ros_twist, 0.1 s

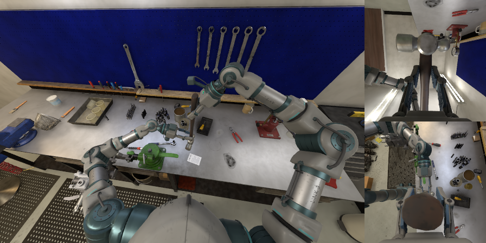R 446 -16 557, 1 56 -83, 100 -1 0, 51. L 445 -11 359, 1 -96 -27, 100 1 0, 28. Base. Head 8 50. Camera 64 -40 948, 63 12 -77, 15 -99 -3

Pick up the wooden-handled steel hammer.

right_twist: {linear: {x: -0.003, y: -0.001, z: -0.003}, angular: {x: 0.00, y: 0.00, z: 0.00}}
right_gripper: {position: 0.012}
left_twist: {linear: {x: 0.000, y: -0.003, z: -0.001}, angular: {x: 0.00, y: 0.00, z: 0.00}}
left_gripper: {position: 0.000}
cmd_vel: {linear: {x: 0.000, y: 0.000}, angular: {z: 0.00}}
head: {pan: 0.00, tilt: 0.00}
